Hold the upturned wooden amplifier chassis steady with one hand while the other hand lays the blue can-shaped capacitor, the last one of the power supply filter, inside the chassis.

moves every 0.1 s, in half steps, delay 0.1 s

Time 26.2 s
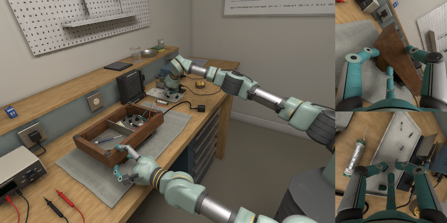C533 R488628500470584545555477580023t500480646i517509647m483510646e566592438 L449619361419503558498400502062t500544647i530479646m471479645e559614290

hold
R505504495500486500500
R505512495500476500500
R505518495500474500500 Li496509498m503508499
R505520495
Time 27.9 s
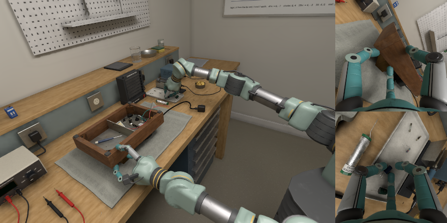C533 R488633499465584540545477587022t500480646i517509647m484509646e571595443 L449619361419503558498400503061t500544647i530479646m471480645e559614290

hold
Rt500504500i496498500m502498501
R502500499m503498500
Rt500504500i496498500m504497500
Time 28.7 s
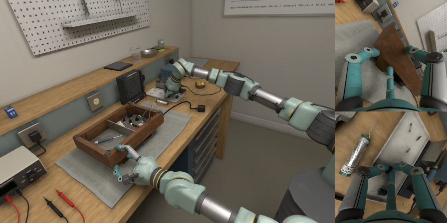C533 R488633500465584540545477587012t500486646i512507646m488508646e570595442 L449619361419503558498400502061t500544647i530479646m471480645e559614290

Rm508494495
Ri497499499m506494497
Rt500504499i501501501m501495499
Rt500505500i503501500m504494497
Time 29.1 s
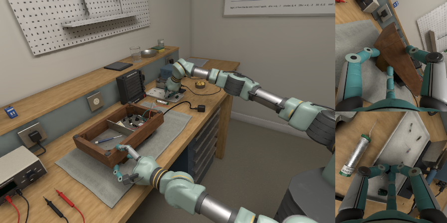C533 R488633500464584540545477587005t500487645i506504643m492507644e570595442 L449619361419503558498400503061t500544647i530479646m471480645e559614290

hold
Ri503501500
Ri503501500
Ri502502500
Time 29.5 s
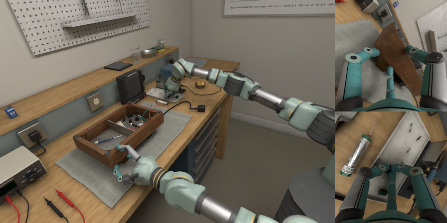C533 R488633499464584540545478587006t500488647i509505643m492508645e570595442 L449619361419503558498400503061t500544647i530479646m471480645e559614290

Ri502502500
hold
hold
hold
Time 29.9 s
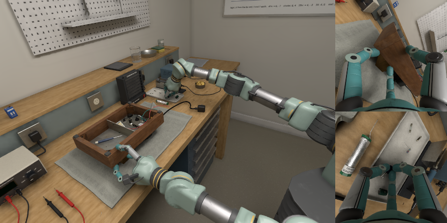C533 R488633499464584540545478587008t500488647i511507643m492508645e570595442 L449619361419503558498400503061t500544647i530479646m471480645e559614290

hold
hold
hold
hold
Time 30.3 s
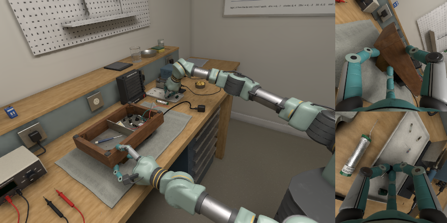C533 R488633499464584540545478587008t500488647i512507643m492508645e570595442 L449619361419503558498400503061t500544647i530479646m471480645e559614290

hold
hold
hold
hold
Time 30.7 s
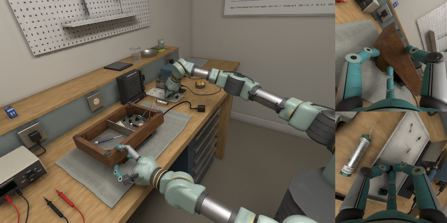C533 R488633499464584540545478587008t500488647i512507643m492508645e570595442 L449619361419503558498400503061t500544647i530479646m471480645e559614290

hold
hold
hold
hold
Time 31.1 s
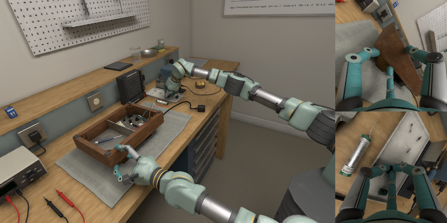C533 R488633500464584540545478587008t500488647i512507643m492508645e570595442 L449619361419503558498400503061t500544647i530479646m471480645e559614290

hold
hold
hold
hold
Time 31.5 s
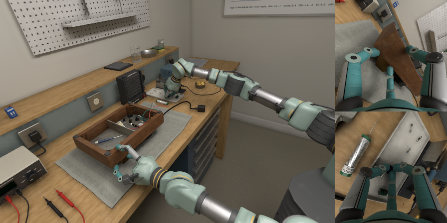C533 R488633500464584540545478587008t500488647i512507643m492508645e570595442 L449619361419503558498400503061t500544647i530479646m471480645e559614290

hold
hold
hold
hold
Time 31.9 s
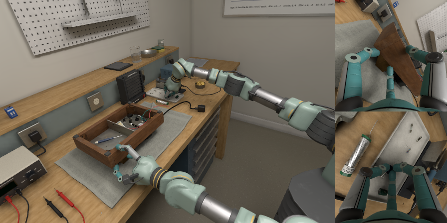C533 R488633500464584540545478587008t500488647i512507643m492508645e570595442 L449619361419503558498400503061t500544647i530479646m471480645e559614290

hold
hold
hold
hold
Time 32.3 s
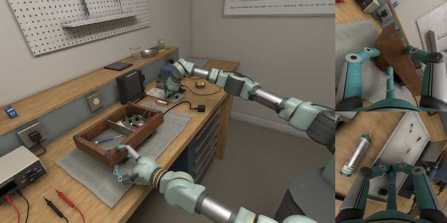C533 R488633500464584540545478587008t500488647i512507643m492508645e570595442 L449619361419503558498400503061t500544647i530479646m471480645e559614290

hold
hold
hold
hold
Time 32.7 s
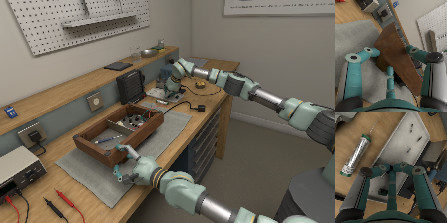C533 R488633500464584540545478587008t500488647i512507643m492508645e570595442 L449619361419503558498400503061t500544647i530479646m471480645e559614290

R504494499
R504490499
R505482497
R506474493i503501500
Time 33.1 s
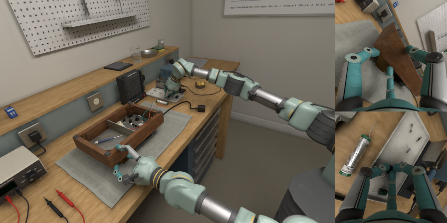C533 R488633500465584540545478587008t500488647i512507643m492508645e570595442 L449619361419503558498400503061t500544647i530479646m471480645e559614290

R509466490
R509466488i503502500
R509472490t500505499i503502501
R508482494i503502501
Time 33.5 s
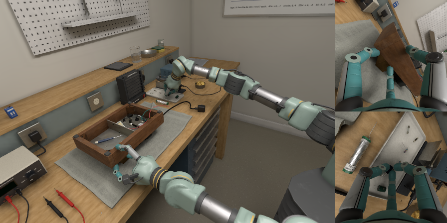C533 R488629499465584540545477587010t500487647i514508643m492508645e570593442 L449619361419503558498400503061t500544647i530479646m471480645e559614290

hold
hold
hold
R498484483
R494470467499498502500
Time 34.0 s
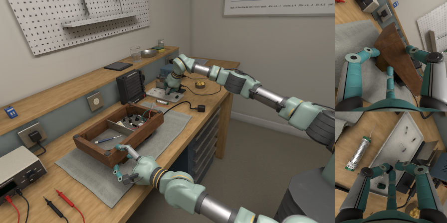C533 R489628499465584540545477587012t500488648i517510644m492508645e571593442 L449619361419503558498400503061t500544647i530479646m471480645e559614290

R485452448499496502500
R482440435499494504500
R477430423499492504500
R475422415498492506500
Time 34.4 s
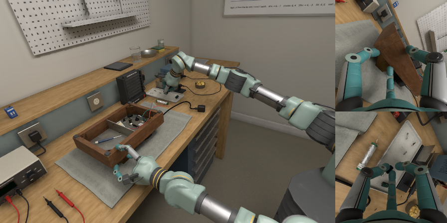C533 R486622493463584540544478587012t500488648i517510644m492508645e571590442 L449619361419503558498400503061t500544647i530479646m471480645e559614290

R471414405497492505500
R469410399496490507500
R465412391496490507500
R462418386498490508500
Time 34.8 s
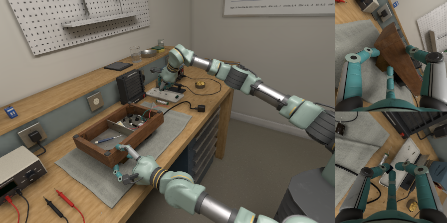C533 R481610480459583537540480589012t500488648i517510644m492508645e569585439 L449619361419503558498400503061t500544647i530479646m471480645e559614290

R460430380498490506500
R457440375498490506500
R456454370497490505500
R455466368496490507500
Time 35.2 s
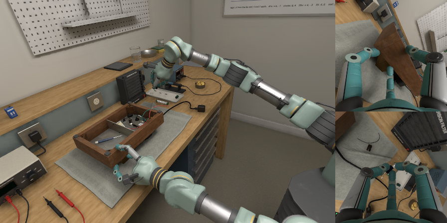C533 R474599462454582533536483592012t500488648i517510644m492508645e565579433 L449619361419503558498400503061t500544647i530479646m471480645e559614290

R455478366496490507500
R453488365498490508500
R454494363498490508500
R454496363498490508500
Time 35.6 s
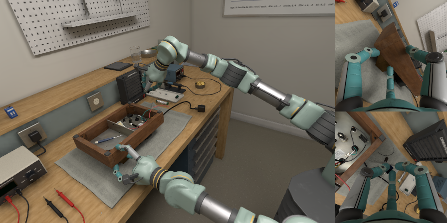C533 R465595441449581530532486594012t500488648i517510644m492508645e560576426 L449619361419503558498400503061t500544647i530479646m471480645e559614290

R454496363496490507500
R454496363496490507500
R452496363498490508500
R454498363498490508500
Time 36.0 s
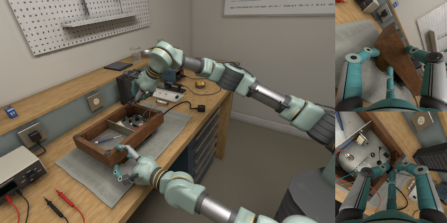C533 R457595420445579526527488595012t500488648i517510644m492508645e553575417 L449619361419503558498400503061t500544647i530479646m471480645e559614290

R452498363498490508500
R454498363498490508500
R451502365498490508500
R451512373498490508500
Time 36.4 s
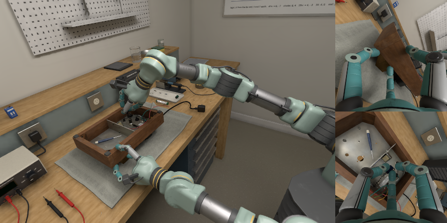C533 R448595399441578522523490597012t500488648i517510644m492508645e547575404 L449619361419503558498400503061t500544647i530479646m471480645e559614291

R450538400
R454564432498494506500
R459580466
R468584489
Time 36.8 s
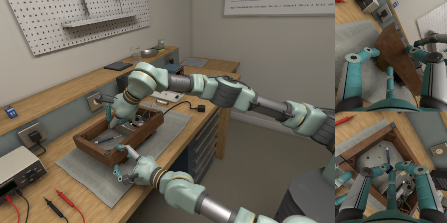C533 R439599382438576518519491598012t500488648i517510644m492508645e541577389 L449619361419503558498400503061t500544647i530479646m471480645e559614291

R477574502
R482564506
R488548505
R493534504
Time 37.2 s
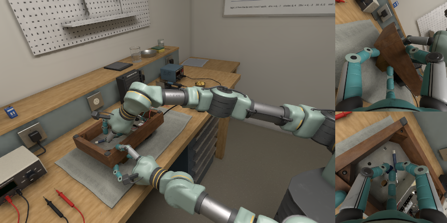C533 R434612381437575518518492598012t500488648i517510644m492508645e538585387 L449619361419503558498400503061t500545647i530479646m471480645e559614291

R498518501
R502508501
hold
hold
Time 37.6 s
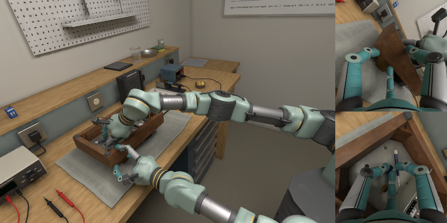C533 R432617382436575518518492598012t500488648i517510644m492508645e537588386 L449619361419503558498400503061t500545647i530479646m471480645e559614291

hold
hold
hold
hold
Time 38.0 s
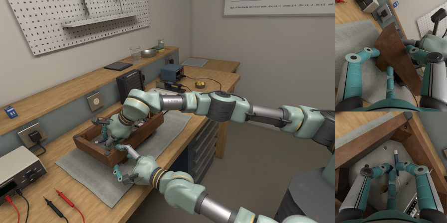C533 R432617382436575518518492598012t500488648i517510644m492508645e537588386 L449619361419503558498400503061t500545647i530479646m471480645e559614291

R508498500
hold
hold
hold
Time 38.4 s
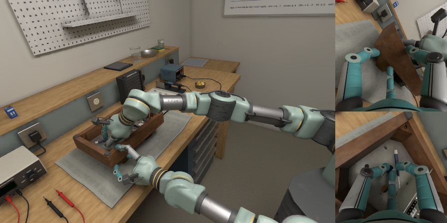C533 R432617382436575518518492598012t500488648i517510644m492508645e538588386 L449619361419503558498400503061t500545647i530479646m471480645e559614291

hold
Rt500504499m503495498
R505494497t500501499m501498499 Lm502508499
R505492497t500499500m499500500
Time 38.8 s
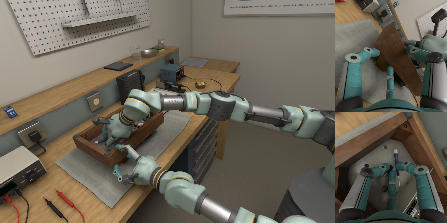C533 R432617382436575518518492598013t500487648i517510644m492508645e538588387 L449619361419503558498400503061t500545647i530479646m471480645e559614291

R507486498t500498500i502501500m498501500
R509472496t500497500i504502500m497502500
R516454496t500496499i502501500m497502500
R527432493t500494499i501501501m496501501
